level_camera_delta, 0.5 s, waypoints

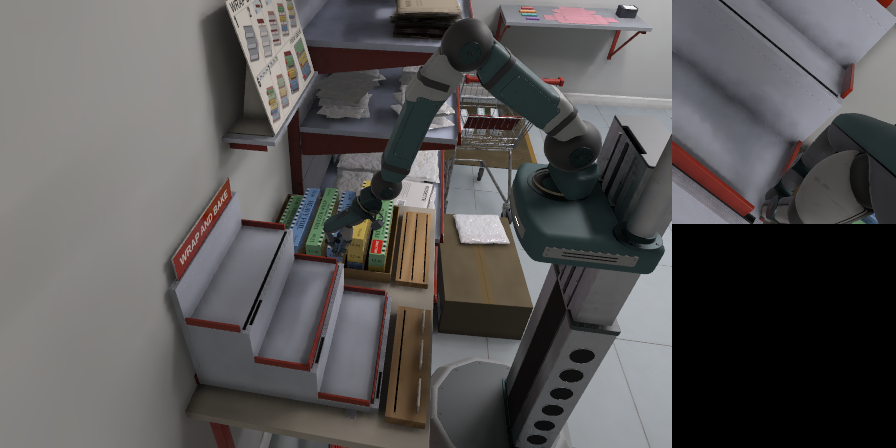R 0 818 913, -2 99 -10, -98 0 19, 0, tips 15 40 125, 17 51 125, 7 44 68. Base. Camera 1845, 0 62 78, 100 1 0

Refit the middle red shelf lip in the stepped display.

R500501502t500502499i500500499m500499503 B500500500
